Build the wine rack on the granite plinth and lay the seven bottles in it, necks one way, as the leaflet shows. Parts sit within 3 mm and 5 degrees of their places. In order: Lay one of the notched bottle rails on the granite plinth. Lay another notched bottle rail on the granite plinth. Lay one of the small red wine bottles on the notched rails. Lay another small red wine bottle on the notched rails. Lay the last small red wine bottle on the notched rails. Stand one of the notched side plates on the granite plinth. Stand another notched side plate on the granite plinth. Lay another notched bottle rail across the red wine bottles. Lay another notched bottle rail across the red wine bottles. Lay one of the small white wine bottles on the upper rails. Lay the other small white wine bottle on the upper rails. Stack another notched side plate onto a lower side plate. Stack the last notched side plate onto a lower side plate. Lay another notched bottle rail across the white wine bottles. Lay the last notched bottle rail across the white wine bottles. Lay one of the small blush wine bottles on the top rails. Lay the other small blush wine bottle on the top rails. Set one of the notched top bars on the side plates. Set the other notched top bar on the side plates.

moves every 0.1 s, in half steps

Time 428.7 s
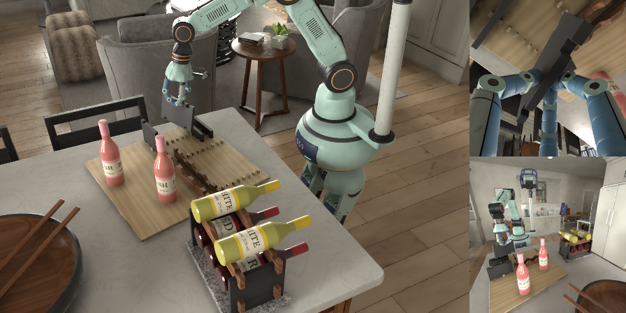C537 R445689581484598489442481421005t500485645i505506642m495506641e537597600

R502498496 B500516500
B500521500
B500525500
B500529500
B500531500
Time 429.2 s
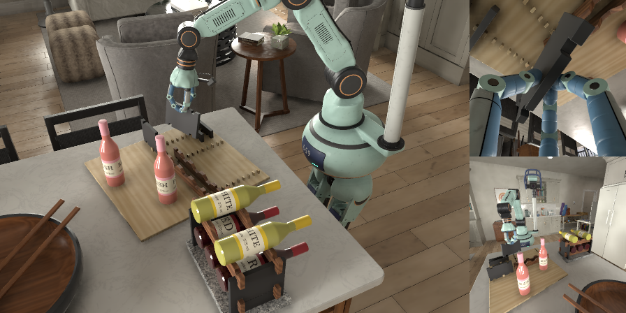C537 R451689568484598489442481421005t500485645i505506642m495506641e542597590

B500534500
B500536500
B500536500
B500536500
B500536500
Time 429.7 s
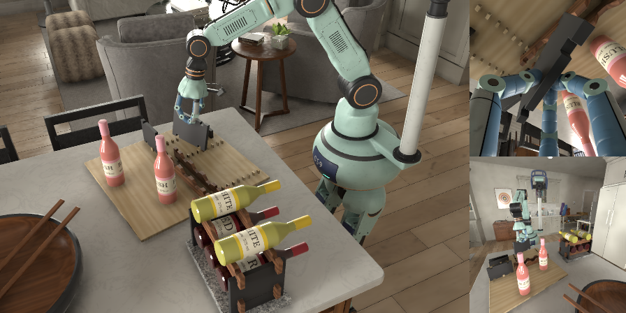C537 R460689551484598489442481421005t500485645i505506642m495506641e550597573

B500534500
B500531500
B501528500
B501524500
B500520500
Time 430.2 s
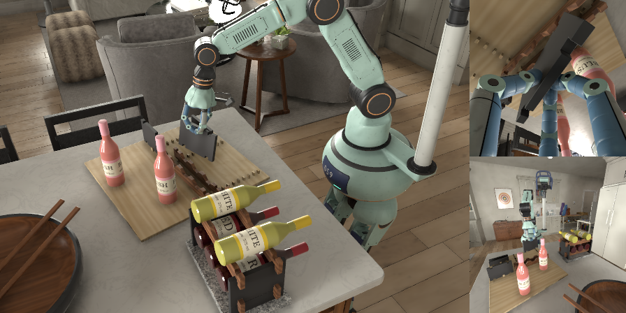C537 R466689536484598489442481421005t500485645i505506642m495506641e557597558

B500515500
B500510500
hold
hold
hold
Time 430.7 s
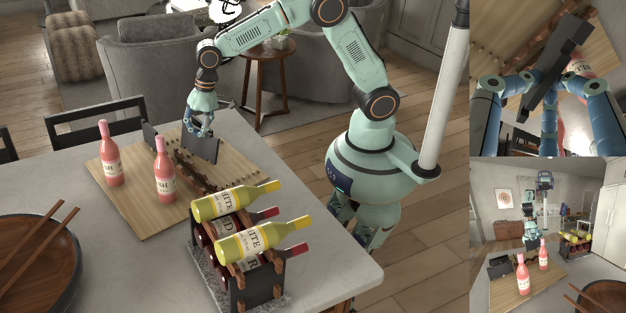C537 R468689534484598489442481421005t500485645i505506642m495506641e559597554

hold
hold
R508488480503492501500
R515476458504484499500
R523466435507476500500
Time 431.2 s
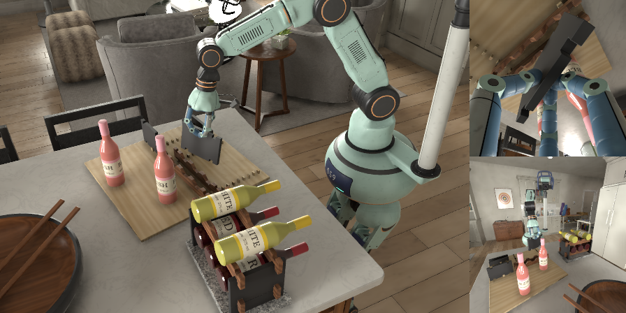C537 R469686529484598489447482417005t500485645i505506642m495506641e560596552

R528460420509468499500
R531454411511464498500
R531452408509464496500
R530454409509464496500
R528456410509462496500
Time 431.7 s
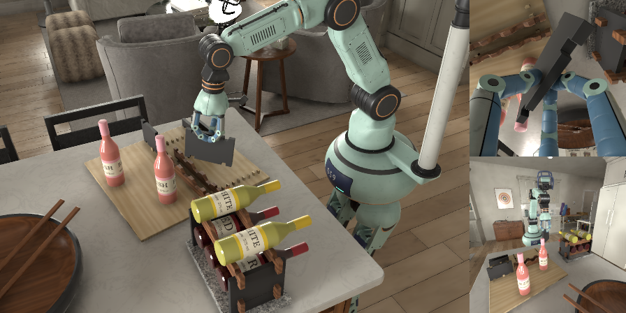C537 R479673504489599495479493402005t500485645i505506642m495506641e564596544

R526456411508462497500
R526458411507464495500
R523460414507464495500
R518466417507462495500
R512472422507462495500
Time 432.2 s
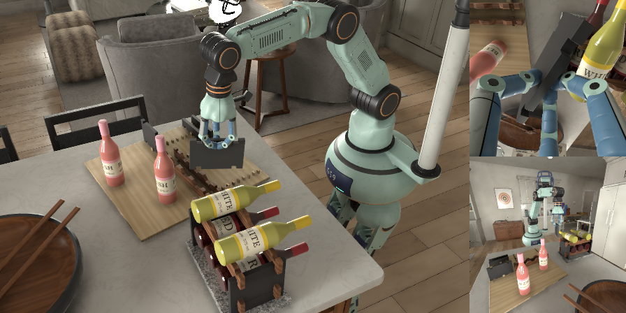C537 R485663483493600499511500401005t500485645i505506642m495506641e561601532

R506478428505464494500
R494492439505466494500
R485504450505468494500
R483512465504476495500
R490514478502484499500
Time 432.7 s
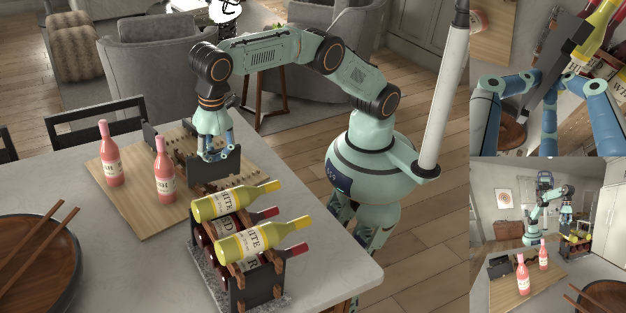C537 R483662467498600503541504409005t500485645i505506642m495506641e552616519

R496510491500492500500
R501502497
hold
R500500500500500500500
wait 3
R498498501
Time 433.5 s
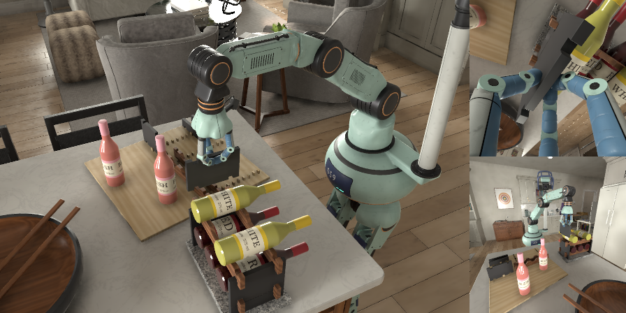C537 R483663466498600503543504410005t500485645i505506642m495506641e551618518

hold
hold
R501500502
hold
R500506500499500498500
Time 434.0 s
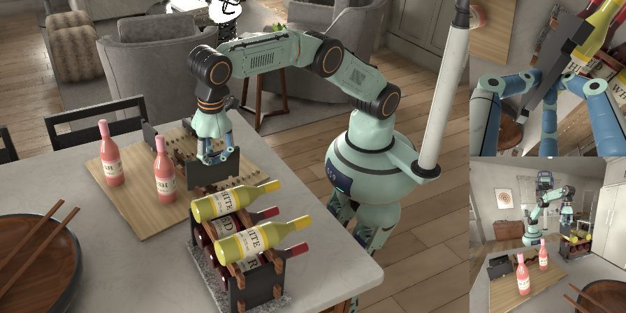C537 R483663466498600503543504410005t500485645i505506642m495506641e551618518

R496516498495500496500
R495526496493500493500
R498534497494500495500
R499536498496500498500
R500528500
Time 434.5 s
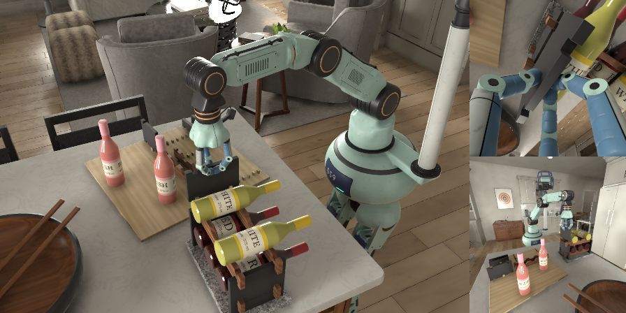C537 R483671465502600499543498410005t500485645i505506642m495506641e550618519

R500518500
hold
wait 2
R500500500
hold
R500504500497500499500
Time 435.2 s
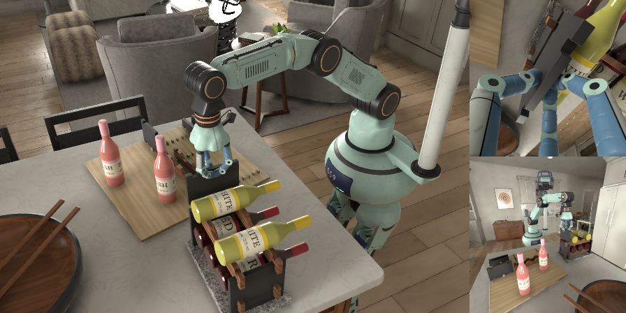C537 R483673465502600498543497410005t500485645i505506642m495506641e550618519

R501508502
R499508503
R500508500
R499508498
R500508500
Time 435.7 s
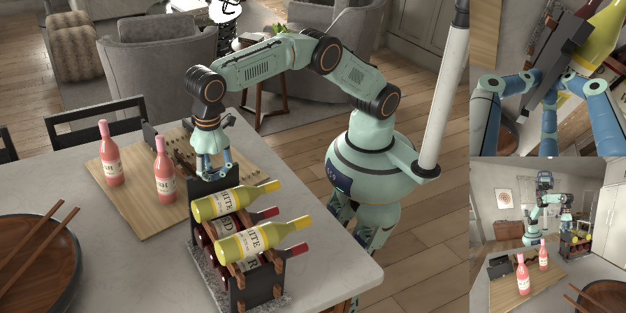C537 R483676465503600497543496410005t500485645i505506642m495506641e550617520

R501510502
R500510500
R500498500i476482476
R500498500
hold
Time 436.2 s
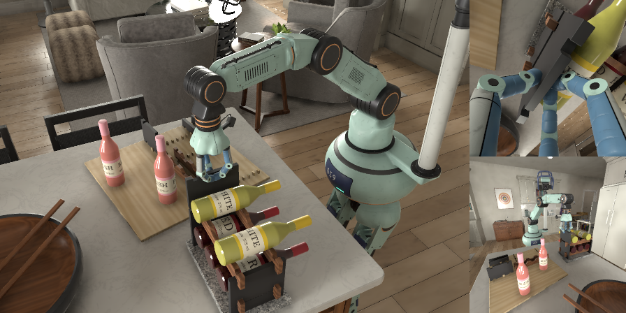C537 R482676465502600497543496410005t500485645i505506642m495506641e550617520

hold
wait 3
R500500500503500501500
R497500499
R499500498501500502500
R501500497
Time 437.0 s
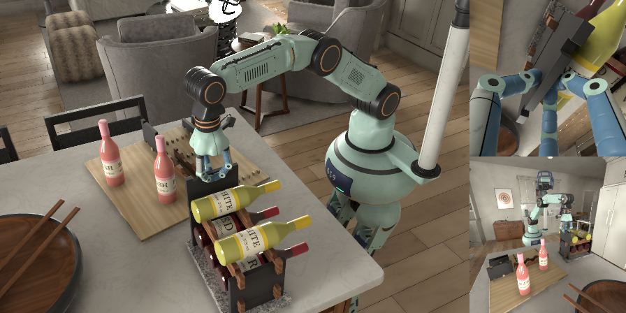C537 R482676465502600498543498410005t500485645i505506642m495506641e550617520

R503500498
hold
R503502501
hold
R501500502
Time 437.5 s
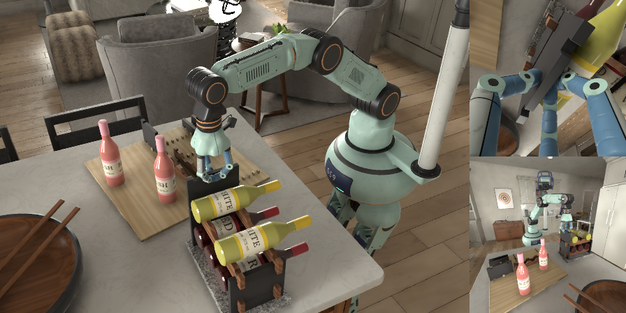C537 R483677465502600498543498410005t500485645i505506642m495506641e551617520

R499498503
R497500502
hold
hold
R502500499
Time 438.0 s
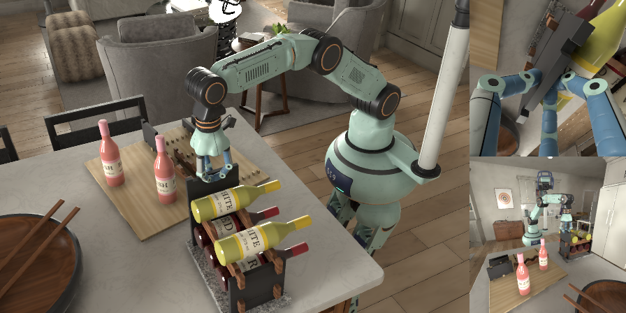C537 R482677466502600498543498410005t500485645i505506642m495506641e550617520

R502504499
R500508500
R500510500
R500510500
R500510500
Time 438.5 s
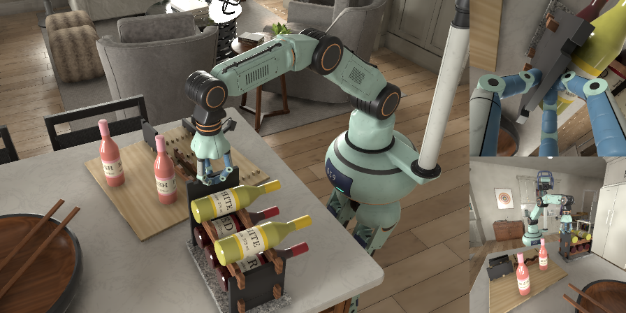C537 R483679465501600498543498410005t500485645i505506642m495506641e551617520

R500500500
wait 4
Rt500527483i476483478m523483479
Rt500514493i488491491m512491491
Rt500499500i500500501m500500501
Rt500498500i502501500m498501500
Rt500497500i503502500m498502500
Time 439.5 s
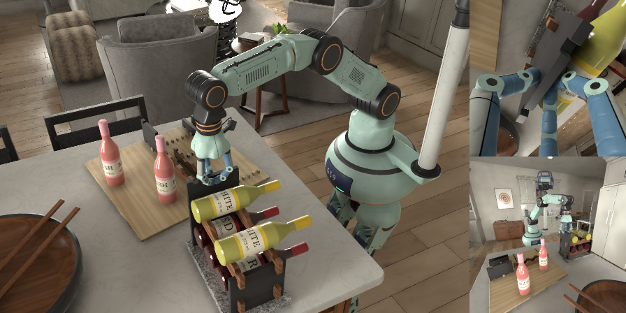C537 R483679465502600498543498410009t500482646i506507643m493507642e550617520

hold
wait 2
Ri503501501m497500501
hold
Ri504501501m496501501
Rm498501501
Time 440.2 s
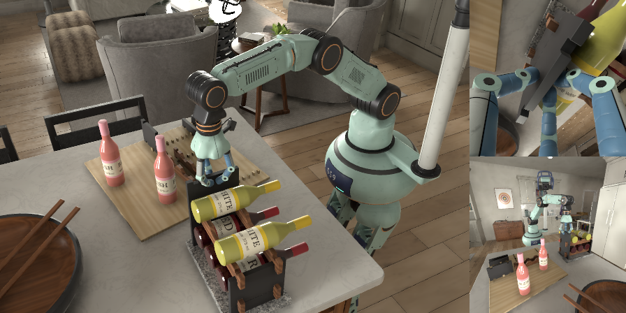C537 R483679465502600498543498410016t500480646i511509643m489509643e550617520

hold
Rt500498500i504501502m495501502
R500486500t500496501i506502503m493502503
R500462500i507502503m493502503
R493458522501506502500m495502502
R483472553505516504500i503501501m497501501
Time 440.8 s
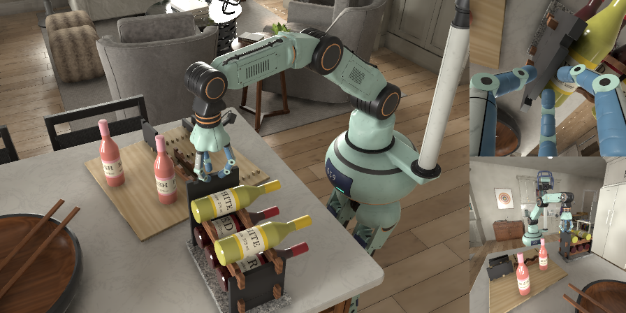C537 R482673467501600499542498409028t500477646i519511646m482511646e551616521

R475492580508524504500i502501500m498501500
R471512595509528506500
R469522599510530508500i501500500m499500500
R469524599510530510500
R465520601510532510500
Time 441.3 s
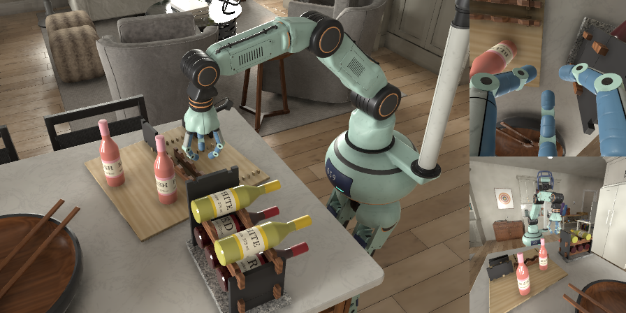C537 R474676492495600507517507402031t500477647i520512646m480512646e552608531

R464516603510532510500
R460506600508530512500
R455496597508530512500
R450498593509532513500
R443506590507532514500
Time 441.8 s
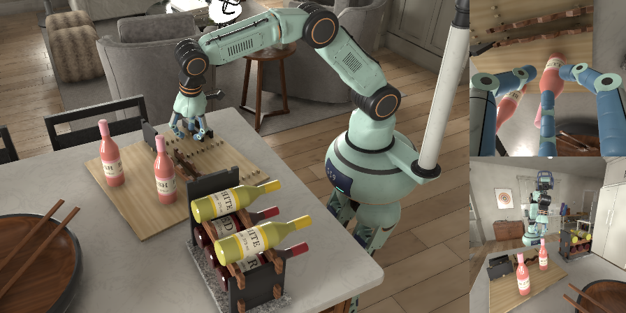C537 R462677519488598516486514402031t500477647i521512646m480512646e550607540

R441516587507532514500
R441524587509534516500
R440532585507534517500
R440534582505534518500
R441538580505532518500
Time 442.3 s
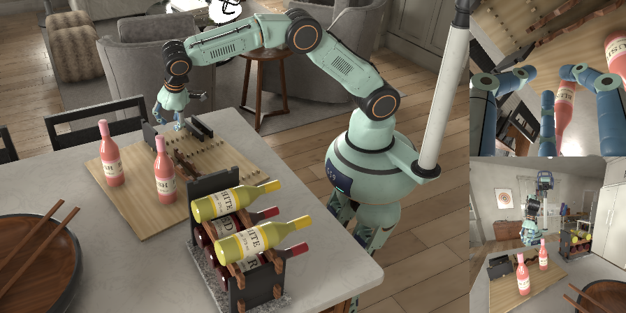C537 R445684543482595526454515413031t500477647i521512646m480512646e541614547

R441538580506532520500
R439540581505532521500
R438542579503532522500
R441542577503530522500
R447538571504528519500
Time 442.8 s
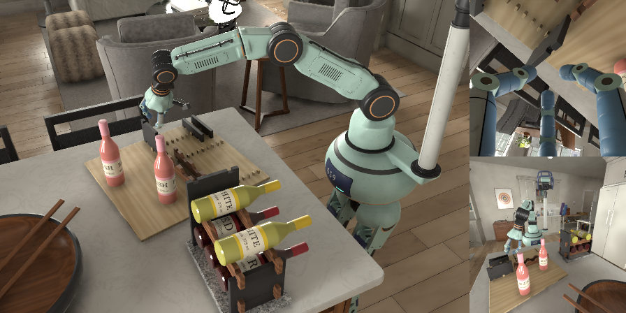C537 R428694565474590536428507431031t500477647i521512646m480512646e530626553

R456534557502522518500
R467528540502516513500
R481516522501508509500
R494508509
hold
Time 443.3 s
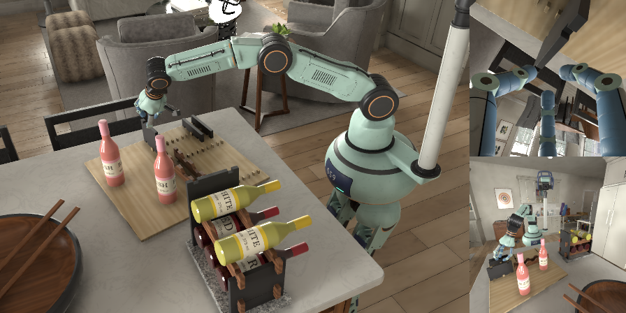C537 R421700575471587540419500441031t500477647i521512646m480512646e525634556

R499500498500500500500
R499500498
hold
hold
hold
R501498497
